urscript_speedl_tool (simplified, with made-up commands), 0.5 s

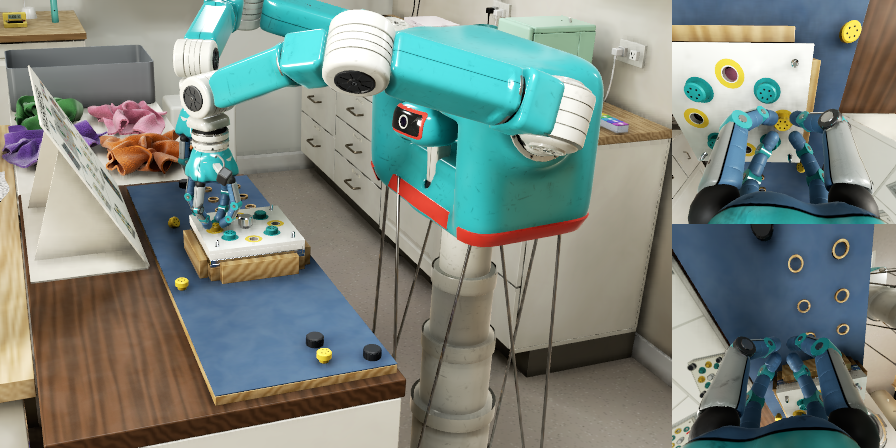R -236 550 1544, 1 100 1, 76 0 -65, 14, tips 0 -14 123, 14 0 123, 0 14 123, -13 0 123. L -189 565 1359, 1 100 1, -41 1 -91, 22, tips 0 18 122, 18 0 122, 0 -18 122, -17 0 122. Base. Camera 656, 1 39 92, 100 -3 0

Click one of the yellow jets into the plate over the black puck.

right: speedl(in_tool([0.000, 0.000, 0.000, 0.00, 0.00, 0.00]), a=5)
right: rq_move(225)
right: set_thumb([0.000, 0.000, 0.000])
right: set_index([0.000, 0.000, 0.000])
right: set_middle([0.000, 0.000, 0.000])
right: set_ring([0.000, 0.000, 0.000])
left: speedl(in_tool([0.001, 0.001, 0.001, 0.00, 0.00, 0.00]), a=5)
left: rq_move(218)
left: set_thumb([0.000, -0.009, 0.003])
left: set_index([0.002, 0.000, 0.001])
left: set_middle([0.000, -0.002, 0.002])
left: set_ring([0.009, 0.000, 0.002])
set_base([0.000, 0.000, 0.000])
